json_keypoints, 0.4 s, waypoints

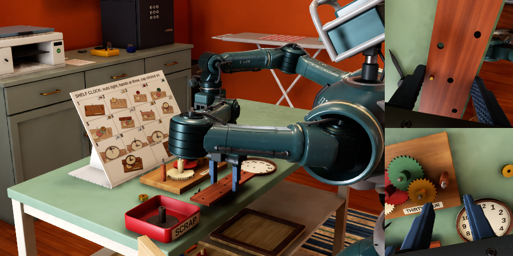R 503 -105 127, 1 0 -100, -13 -99 0, 39. L 365 89 44, 0 0 -100, -99 15 0, 59. Base. Camera -141 1253 604, 44 -85 -30, -89 -46 0
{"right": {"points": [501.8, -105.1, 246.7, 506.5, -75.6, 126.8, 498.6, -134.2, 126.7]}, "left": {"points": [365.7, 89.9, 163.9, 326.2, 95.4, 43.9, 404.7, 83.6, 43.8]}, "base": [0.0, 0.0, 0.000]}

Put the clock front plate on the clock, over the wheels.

{"right": {"points": [481.1, -218.3, 185.4, 484.3, -188.8, 65.4, 477.5, -247.6, 65.3]}, "left": {"points": [457.6, 41.4, 248.4, 422.7, 46.3, 128.5, 491.6, 35.9, 128.3]}, "base": [0.1, 0.0, 0.000]}
